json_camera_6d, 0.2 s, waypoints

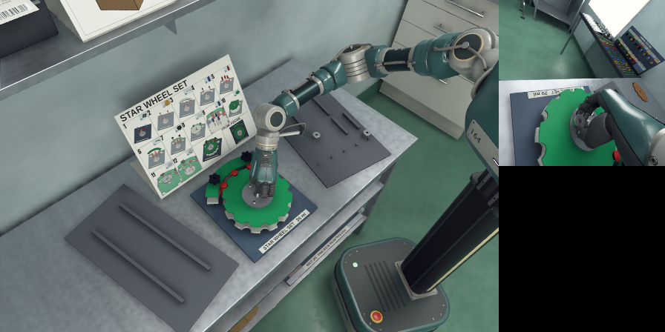R 56 67 1130, -1 59 80, -10 80 -59, 15, tips 10 33 123, 23 63 124, 6 62 123, -10 43 56, -22 42 51. Base. Camera 1812, 1 -59 -80
{"arm": {"position": [0.056, 0.067, 1.130], "rotation": [0.995, 0.087, -0.049, -0.099, 0.800, -0.592], "gripper": 0.015, "thumb": [0.010, 0.033, 0.123], "index": [0.023, 0.063, 0.124], "middle": [0.006, 0.062, 0.123], "ring": [-0.010, 0.043, 0.056], "little": [-0.022, 0.042, 0.051]}, "base": [0.000, 0.000, 0.000]}

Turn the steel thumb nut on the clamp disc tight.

{"arm": {"position": [0.057, 0.067, 1.129], "rotation": [0.989, 0.124, -0.079, -0.147, 0.795, -0.589], "gripper": 0.001, "thumb": [0.027, 0.066, 0.106], "index": [0.020, 0.047, 0.118], "middle": [0.005, 0.050, 0.118], "ring": [-0.010, 0.043, 0.056], "little": [-0.021, 0.041, 0.052]}, "base": [0.000, 0.000, -0.001]}
